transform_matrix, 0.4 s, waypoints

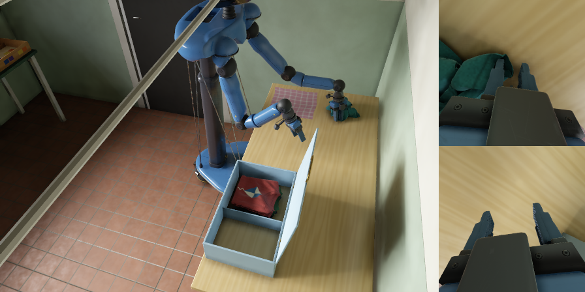R 507 -265 150, 42 4 -91, 65 -71 27, 66. L 698 112 18, 18 -20 -96, -76 -65 -1, 26. Base. Camera 651 -1688 1469, -29 65 -70, 94 35 -7
right matrix: 0.631 0.651 0.422 0.507 0.705 -0.708 0.039 -0.265 0.324 0.273 -0.906 0.150; gripper: 0.066
left matrix: 0.622 -0.763 0.177 0.698 -0.736 -0.647 -0.200 0.112 0.267 -0.006 -0.964 0.018; gripper: 0.026
base: 0.000 0.000 0.000

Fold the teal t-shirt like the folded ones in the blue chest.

right matrix: 0.630 0.658 0.413 0.508 0.709 -0.704 0.040 -0.265 0.317 0.268 -0.910 0.150
left matrix: 0.624 -0.763 0.169 0.697 -0.737 -0.647 -0.199 0.111 0.261 -0.001 -0.965 0.014; gripper: 0.020
